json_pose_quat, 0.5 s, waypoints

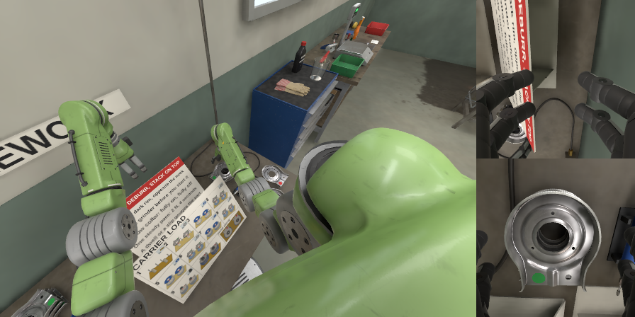R 559 -285 100, 0 0 -100, -93 -37 0, 126, tips 19 -74 147, 18 74 147, -18 74 147, -18 -74 147. L 608 80 326, 0 -1 -100, 95 30 0, 41, tips 18 29 146, 18 -29 146, -18 -29 146, -18 28 146. Base. Camera 95 -47 851, 49 -35 -80, -57 -82 0
{"right": {"position": [0.559, -0.285, 0.100], "rotation": [0.001, -0.828, 0.560, 0.001], "gripper": 0.126, "thumb": [0.019, -0.074, 0.147], "index": [0.018, 0.074, 0.147], "middle": [-0.018, 0.074, 0.147], "ring": [-0.018, -0.074, 0.147]}, "left": {"position": [0.608, 0.080, 0.326], "rotation": [0.004, 0.592, 0.806, -0.001], "gripper": 0.041, "thumb": [0.018, 0.029, 0.146], "index": [0.018, -0.029, 0.146], "middle": [-0.018, -0.029, 0.146], "ring": [-0.018, 0.028, 0.146]}, "base": [0.000, 0.000, 0.000]}

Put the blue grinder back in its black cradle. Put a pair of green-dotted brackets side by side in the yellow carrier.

{"right": {"position": [0.559, -0.280, 0.088], "rotation": [0.000, -0.829, 0.560, 0.001]}, "left": {"position": [0.585, 0.152, 0.331], "rotation": [0.003, 0.596, 0.803, -0.005], "gripper": 0.073, "thumb": [0.018, 0.046, 0.146], "index": [0.018, -0.046, 0.146], "middle": [-0.018, -0.046, 0.146], "ring": [-0.018, 0.046, 0.146]}}
